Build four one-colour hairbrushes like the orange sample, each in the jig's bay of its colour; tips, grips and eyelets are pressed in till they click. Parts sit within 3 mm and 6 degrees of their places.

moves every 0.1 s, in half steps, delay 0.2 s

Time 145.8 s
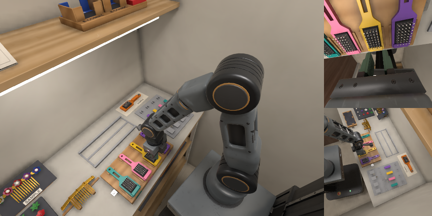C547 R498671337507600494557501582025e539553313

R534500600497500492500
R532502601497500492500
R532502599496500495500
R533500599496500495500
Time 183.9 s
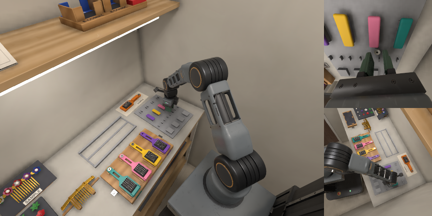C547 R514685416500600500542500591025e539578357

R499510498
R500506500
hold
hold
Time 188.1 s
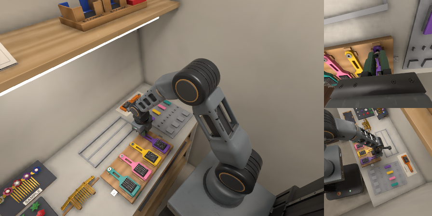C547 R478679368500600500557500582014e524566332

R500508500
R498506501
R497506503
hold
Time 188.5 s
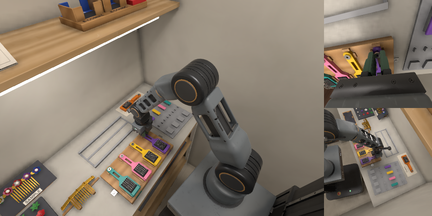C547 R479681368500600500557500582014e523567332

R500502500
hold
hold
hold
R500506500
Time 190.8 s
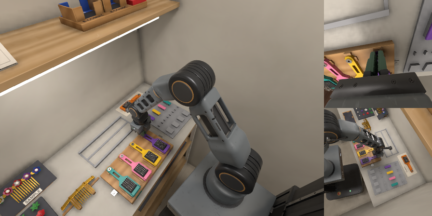C547 R476681369500600501557500582006e521569333

R500528500
R500530500
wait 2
R500520500497500499500
R501506502
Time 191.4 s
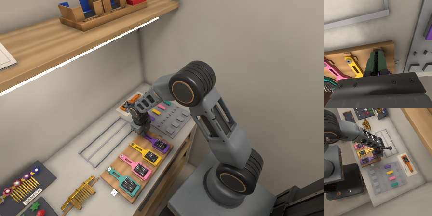C547 R476682369499600501557500582006e521569334

R501484504
R503462509500502500526
R512462528
R520480548500502500500
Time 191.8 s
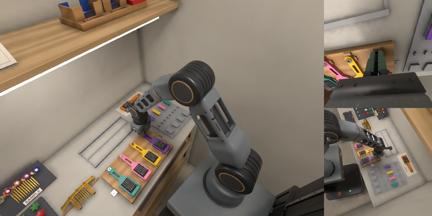C547 R477681369500600500557500582006e522569333

R528494573500504500500
R534498590
R540500598500504500500
R540502598502504499500
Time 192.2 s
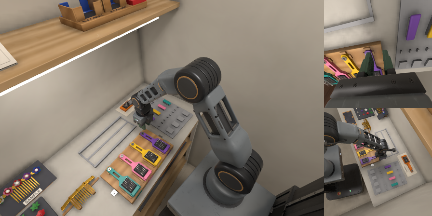C547 R480675379500600500558500581030e526568336

R539500596502504499500
R537500591500504500500
R527506569500504500500
R519514546
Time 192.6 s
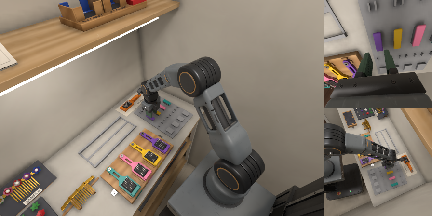C547 R489675400500600500561500579032e529573347

R511526524
R503534509
R498528501
R497518499
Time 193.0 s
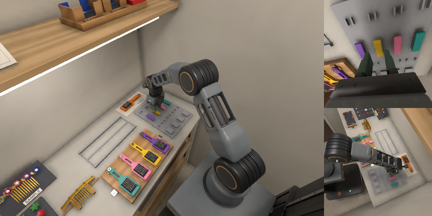C547 R493678411500600499562501578032e530579353

hold
hold
hold
R502502499
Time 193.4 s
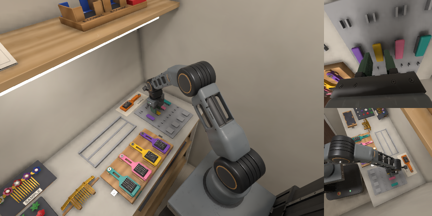C547 R493683411500600500562500578032e529581355

R503504501
R501508502
R500512500
R500516500
R500516500
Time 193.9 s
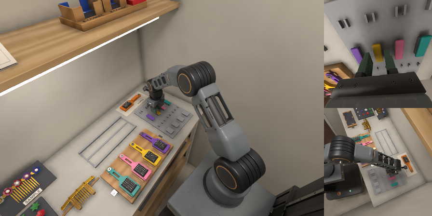C547 R494683411500600500562500578032e529581355

hold
R500504500
R500502500500500500468
hold
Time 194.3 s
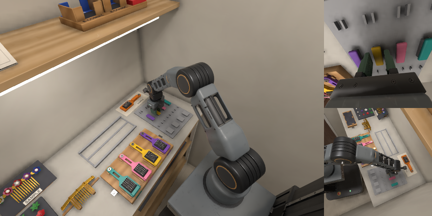C547 R493686411500600500562500578032e528583356

hold
hold
hold
hold
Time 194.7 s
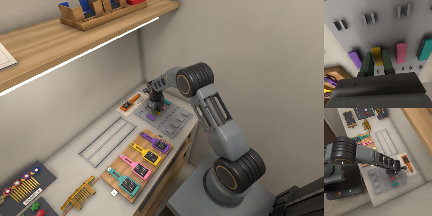C547 R493687411500600500562500578020e528583356

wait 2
R500490500
R500476500
R499454496
R495436487
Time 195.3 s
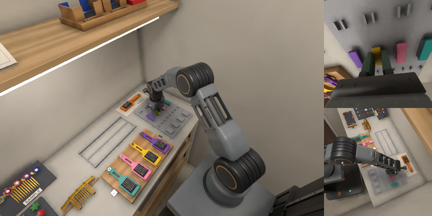C547 R493686411500600500562500578020e528583356

R489442464500498500500
R482462438
R474482416500498500500
R470494405500496500500
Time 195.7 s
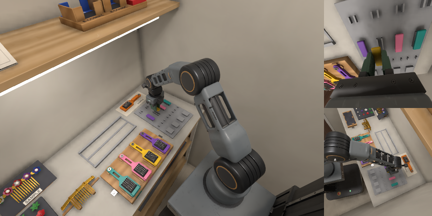C547 R492675408500600500562500579020e530575350

R470500398
R469500396498496501500
R469500396
R469500396498498501500
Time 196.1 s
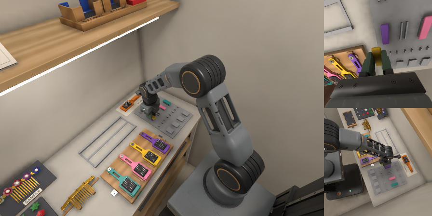C547 R486672388500600501560499580020e529567339

R469500396500496500500
R468502399500496500500
R471504406
R475506420498498501500
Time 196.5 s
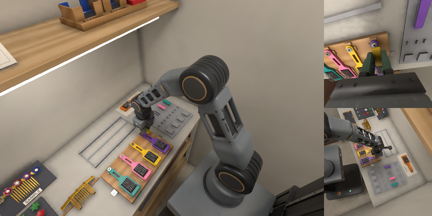C547 R480672366500600501558500581020e527563328

R482512445
R490518467
R495522487
R499520496
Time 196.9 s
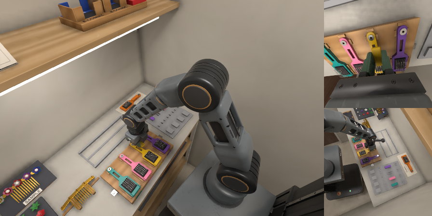C547 R475674349500600501557500582020e525561321

R500514500
R501508502
hold
hold
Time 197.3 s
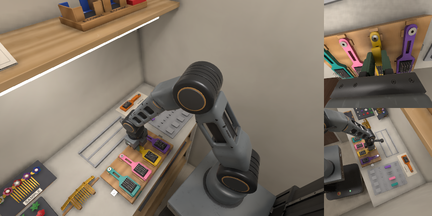C547 R474678347500600500557500582020e523563322

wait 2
R502500499
R502504499
R502508499
R500508500
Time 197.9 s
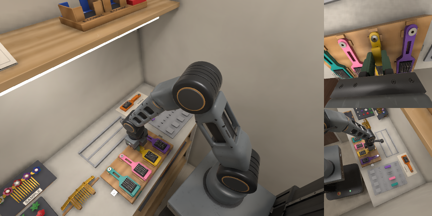C547 R474678347500600500557500582020e523563322

R500506500
R498506501
R497506503
hold
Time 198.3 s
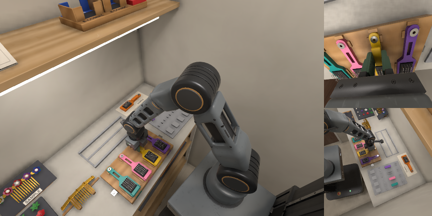C547 R474680347500600500557500582020e522564322

R500504500
hold
hold
hold
